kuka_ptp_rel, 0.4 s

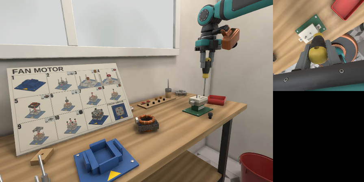R joints 0 -14 106 0 88 -168, 515 4 230, 0 0 -100, -21 -98 0, 32. Camera 72 581 262, 90 -38 -22, -40 -91 -5

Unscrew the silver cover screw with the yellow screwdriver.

PTP_REL {A1 -0.10, A2 0.02, A3 -0.55, A4 -0.12, A5 0.55, A6 1.82}
GRIP(22.4)
